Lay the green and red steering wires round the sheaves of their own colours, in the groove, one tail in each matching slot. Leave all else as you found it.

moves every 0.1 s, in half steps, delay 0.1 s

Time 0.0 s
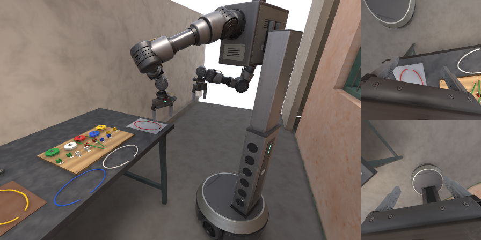C525 R538602565500600500574500567110e612570562 L475607485500600500426500433110e466515429

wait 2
Re498498518
Re495494532
Re493492533
Re493492529
hold
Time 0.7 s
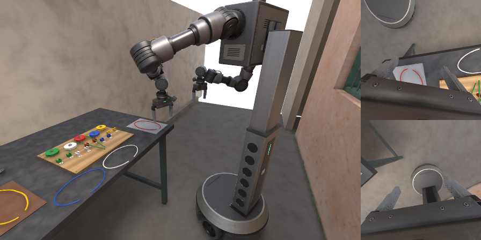C525 R538602565500600500574500567110e611569567 L475607485500600500426500433110e466514429

hold
hold
hold
B500500504
B500500512
B500500521
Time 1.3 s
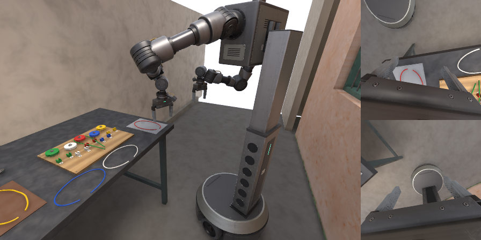C525 R538602565500600500574500567110e610568569 L475607484500600500426500433110e466515429

L501500497 B500500528
B500500535
B500500542
B500500549
B500500554
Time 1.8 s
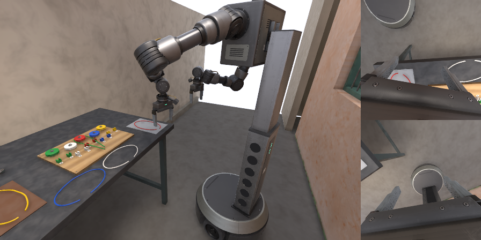C525 R530602556500600500566500575110e602568568 L477607469500600500434500425110e475514413

R499500498 B500500560
L501500497 B500500566
B500500570
R502498499 B500500575
B500500578
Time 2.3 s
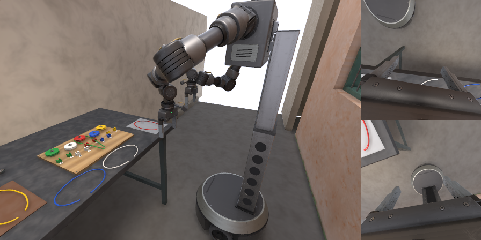C525 R519602539500600500549500587110e585568565 L486607443500600500451500413110e498514384

L503498501 B500500580
B500500581
B500500582
B500500582
B500500583
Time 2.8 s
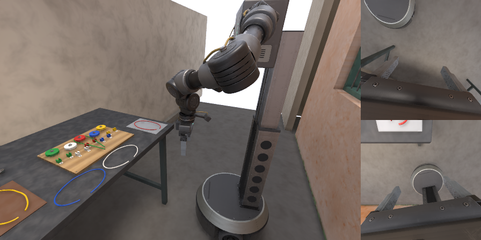C525 R511602511500600500521500598110e566568556 L508607409500600500479500402110e537514357

B500500582
B500500580
B500500575
B500500573
B500500568
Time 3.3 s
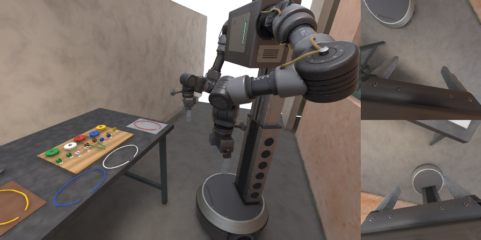C525 R511602481500600500490500600110e550568540 L539607383500600500510500401110e583514343

B500500565
B500500558
L498500501 B500500551
B500500546
B500500539
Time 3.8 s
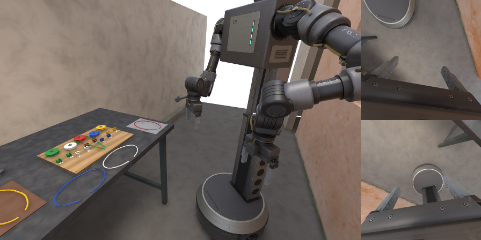C525 R519602457500600500464500593110e541568526 L571607370500600500536500407110e619514341

B500500532
B500500525
R499500503 B500500517
R498500504 L496500501 B500500509
B502500502
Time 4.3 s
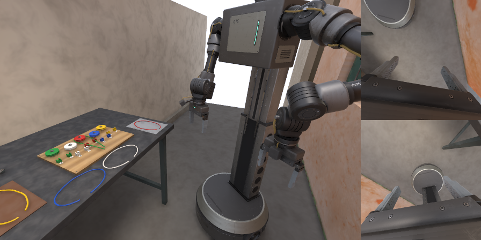C525 R524602447500600500454500589110e538568519 L586607367500600500546500411110e637514344

L498498501 B510500499
B521500499
B532500500
B541500500
B549500499
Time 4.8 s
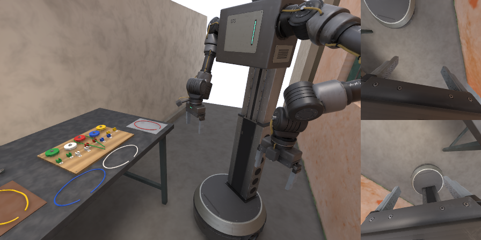C525 R517602444500600500454500589110e531569515 L579607363500600500546500411110e630514340

B557500499
B561500500
B564500500
B567500500
B566500500
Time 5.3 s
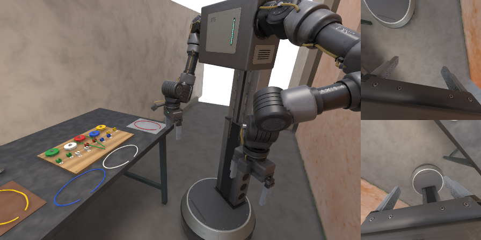C525 R489602429500600500454500589110e503569500 L551607348500600500546500411110e602514326

B564500500
B559500500
R504498502 B554500500
B546500500
B536500500
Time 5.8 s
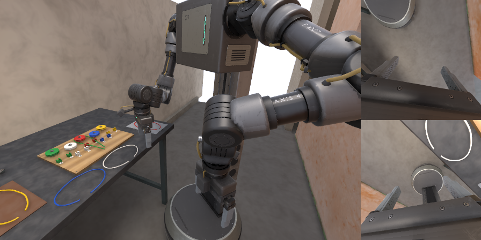C525 R458602413500600500454500589110e473568485 L521607333500600500546500411110e572514310

B526500500
B516500500
B506500499
B500500494
B499500487
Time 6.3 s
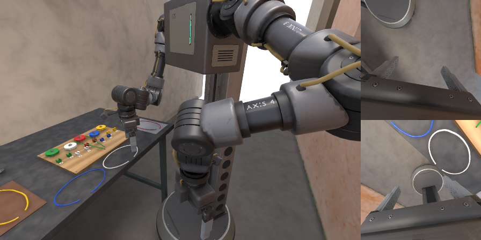C525 R447602408500600500454500589110e462568479 L509607327500600500546500411110e561514304

B500500478
R496502501 L496500501 B500500470
L493502500 B500500462
B500500456
B500500449
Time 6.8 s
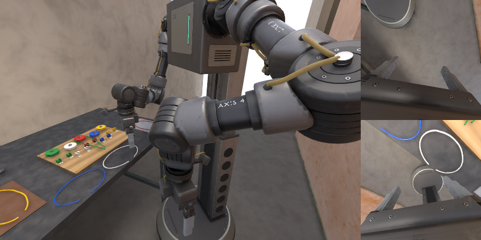C525 R443602416500600500462500593110e465569485 L498607329500600500538500407110e547515302

B500500443
R499500503 B500500437
B500500431
L497500502 B500500428
B500500424
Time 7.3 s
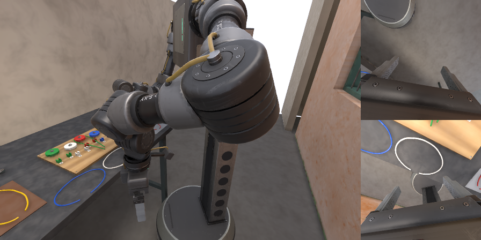C525 R436602436500600500484500599110e473569499 L470607340500600500516500401110e512515303

B500500422
L501498502 B500500420
B500500418
B500500418
B500500419
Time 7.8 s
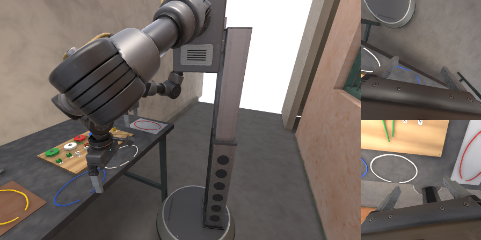C525 R434602466500600500514500599110e488569515 L437607364500600500486500401110e466515316

B500500420
B500500421
B500500425
B500500427
B500500433
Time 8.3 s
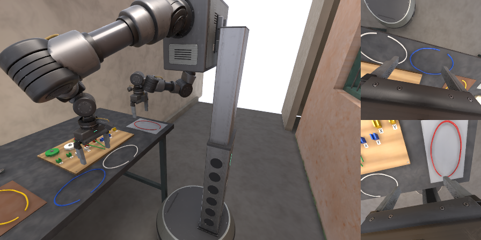C525 R440602492500600500540500591110e507569525 L416607393500600500460500408110e427515341

B500500438
B500500445
B500500450
L501500497 B500500457
B500500465
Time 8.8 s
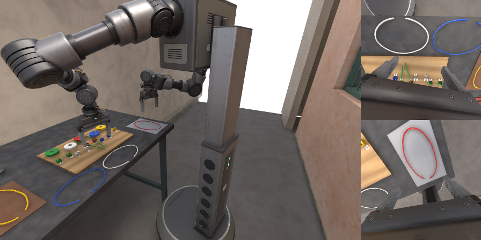C525 R452602514500600500562500578110e523569529 L403607424500600500438500422110e403515368

B500500473
B500500480
R499498498 L501500497 B500500488
hold
R499500498 L501498497
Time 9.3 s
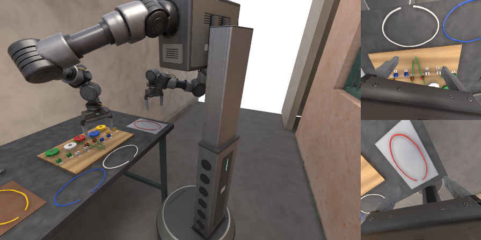C525 R458602521500600500570500572110e530569529 L400607436500600500430500428110e395515380

hold
hold
hold
hold
R500506500e500506500 L500506500e500506500
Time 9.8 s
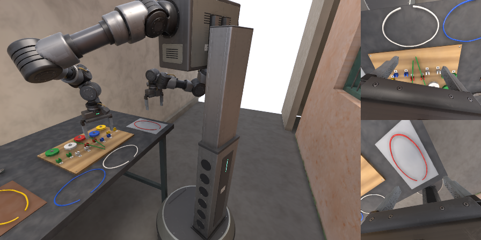C525 R457602521500600500570500572110e530568529 L400607436500600500430500428110e395514380

R500520500e500522500 L500520500e500522500
R500538500e500538500 L500538500e500538500
R500548500e502546499 L500548500e500546500
R500546500e500544500 L500546500e500546500
R500538500e499542503 L501538502e500542500
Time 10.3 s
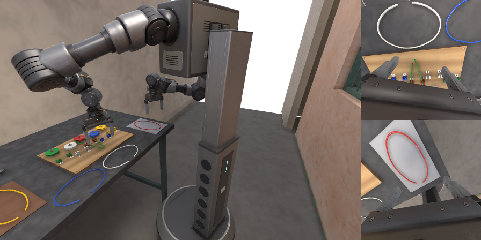C525 R457611521500600500570500572110e530575529 L400615436500600500430500428110e395521380

R501522502e499528503 L501522502e500526500
hold
hold
hold
hold
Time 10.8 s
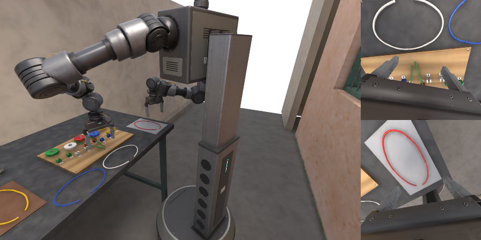C525 R458615521500600500570500572110e530581529 L400619436500600500430500428110e395527380

hold
R512498514501500502500 L487500506500530500460
R527496533505500504500 L472498512500562500460
R548494557508500509500 L457496522500590500460
R561492574511500512500 L448494527500606500460
R570490583513500513500 L443494530500616500460
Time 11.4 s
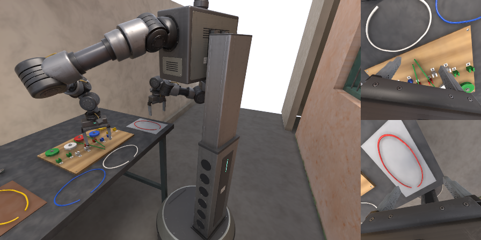C525 R463614527497600503570500572110e536582534 L395619438500600500408500460090e394527382

R571490585513500513500 L441494527501618502460
R571488585513500513500 L441494527501620502460
R570488583513500513500e594494543 L441494527501620502461
R571488585513500513500e592490537 L441494527498620501500e482490538
R569490586513500513500 L443496526498620501500e482488541
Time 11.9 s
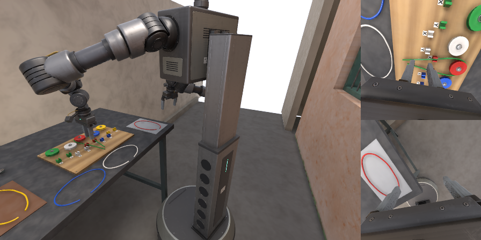C525 R481611549484598515569500572110e560583547 L379618446501600500421500561024e390527390

R571490585513500513500 L441494527501620502500
R571490585513500513500 L443498526501616502500
R566488578512500511500 L446510524501598502500
R558490569511502509500 L452520522500574500500
R542494552509502506500 L468526514498544501500
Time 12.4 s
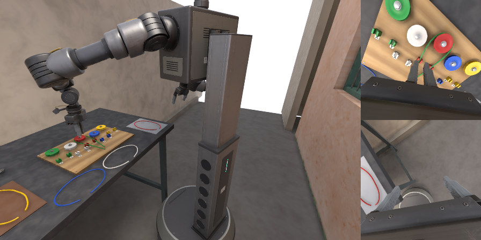C525 R499608571473593525569501572110e582581545 L364618452500600500511500599014e386525401

R525498534508502504500e512504482 L486524507499520503500
R511500517 L498514501
L502504499
hold
L500500500500500500500
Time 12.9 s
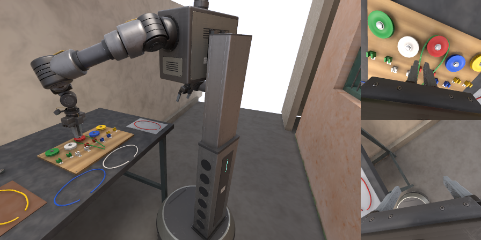C525 R505606579469591529570500572110e586582540 L360622454500600500531500595014e386527406

hold
hold
hold
R502500499
hold
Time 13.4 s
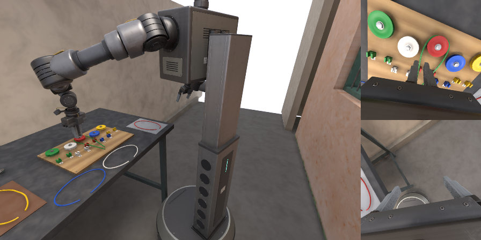C525 R505607579470591530570500572110e586582541 L360622454500600500531500595014e386527406

hold
hold
L503516498
L505534497502502499500
L507544496
L505542497
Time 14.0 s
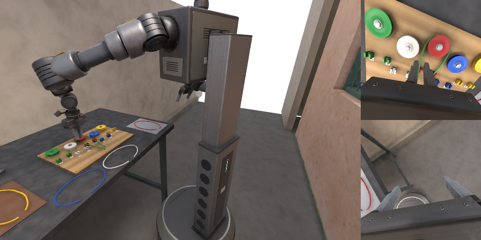C525 R505607579470591530570500572110e586582541 L361625454500600500532500595014e386528407

L503534498
L502526499
L501514502
hold
hold
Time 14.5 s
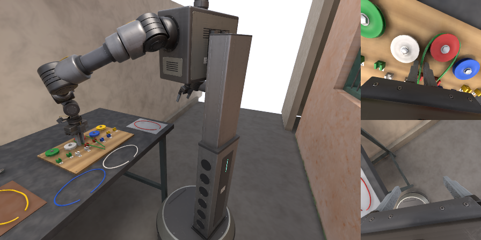C525 R505607579470591530570500572110e586582541 L362634454500600500532499595014e388532408

L500500500500500500486
hold
L500500500
hold
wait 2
L488500503498504501500
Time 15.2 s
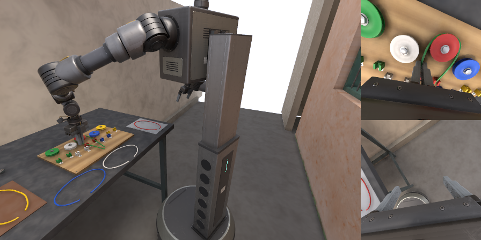C525 R505607579470591530570500572110e586582540 L362634454500600501532499595004e388532409

L478496510498508501500
L474482512
L480466513500504500500
L493450522500504500500
L508436533500506500500
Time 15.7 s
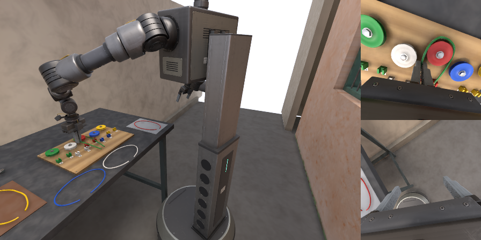C525 R505607579470591530570500572110e586582541 L357630456500600500536500593004e386531412

L518424546500510500500
L523418549500512500500e482454517
L524410544500512500500e478436517
L527404533500512500500e477426513
L527402516500510500500e480416499
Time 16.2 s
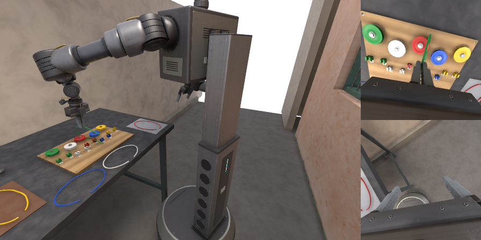C525 R505607579470591530570500572110e586582540 L361610467499600500544500590004e382520414

L529402500500508500500e485416488
L527410487e492420477
L522420478500502500500e498428468
L512444468502502499500e502442460
L506464458503502498500e506460451
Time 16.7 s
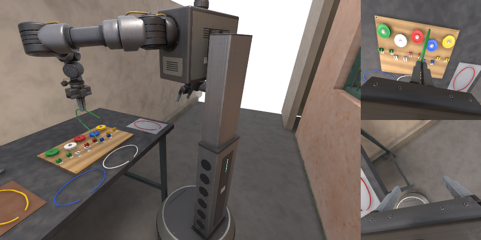C525 R505607579470591530570500572110e586582540 L368586466498600500549501587004e379499410

L497484445505502497500e511472437
L490494435506502498500e516482430
Re499500498 L488500424506500498500
L487500415507500496500
L487500412507502496500
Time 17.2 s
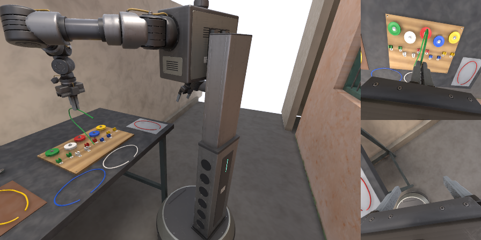C525 R505607579470591530570500572110e586582540 L367581454500600504551496586004e383492393

L486498418506502498500
L488500428504500499500
L489500440503500498500
L492500455503500498500
L492502467
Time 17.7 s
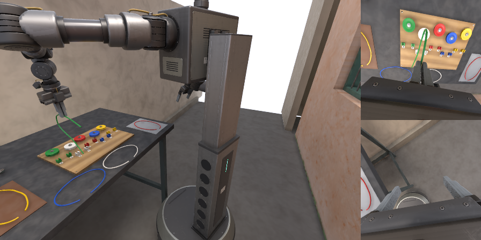C525 R505607579470591530570500572110e586582540 L364581431502599510551490585004e391494375

L491508482504500502500
L486518497507502503500
L480530506508502504500
L474538512508500504500
L474542515509500506500
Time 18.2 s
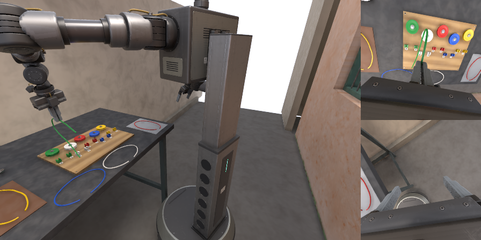C525 R505607579470591530570500572110e586582540 L360585427501599515552486584004e393495371

L475540517509500506500
L482530512506500506500
L488518508505500504500
L495506503
L498502501
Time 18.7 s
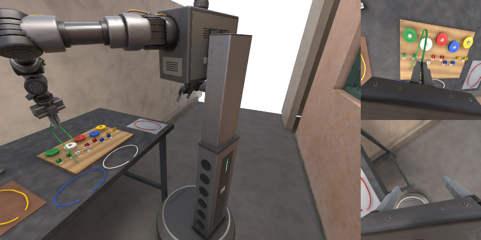C525 R505607579470591530570500572110e586582540 L355594430497598521553483583004e392498374

hold
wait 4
L501498502
hold
hold
hold
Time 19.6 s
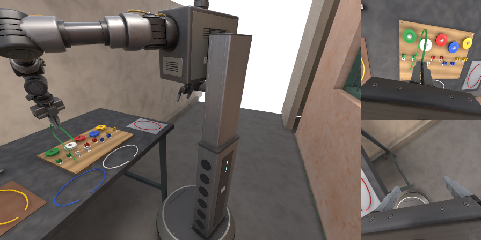C525 R505607579470591530570500572110e586582540 L355594431497598522553483583004e392498374

L497512502
L493528504499498498500
L489540505498498497500
L486542507498500494500
L487544509498500494500
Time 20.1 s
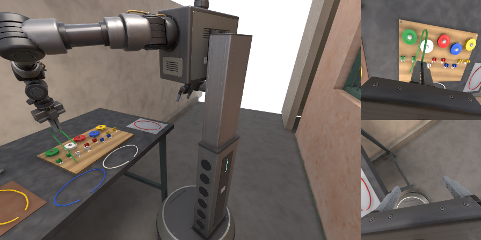C525 R505607579470591530570500572110e586582540 L353601432499598521552483584004e390500377

L488542508497500495500
L489542509495500496500
L489540509493500497500e482516548
L487540502490498499500
L481538489489492502500
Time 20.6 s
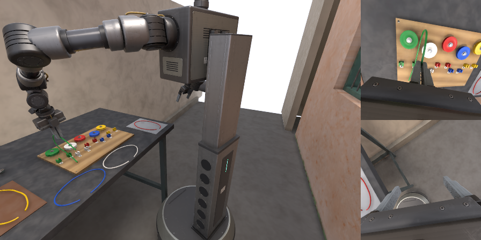C525 R505607579470591530570500572110e586582540 L349612434503599517551484585004e385505389

L474538464487482506500
L467538447487476509500
L471540445488474508500
L476544456489478505500
L483536471491484504500
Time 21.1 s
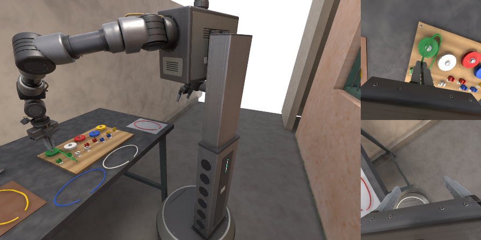C525 R505607579470591530570500572110e586582540 L343623423497600506535496593004e384511394

L489526483493490504500
L497524492497494502500
L502526496499500498500
L503526501499508498500
L507524503500516500500
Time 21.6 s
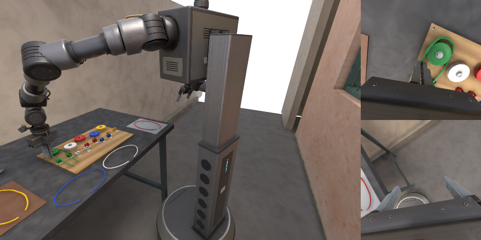C525 R505607579470591530570500572110e586582540 L341630420496600501530500595004e384517399

L509518503500522500500
L511510505500524500500
L507504503500516500500
L503500501
hold
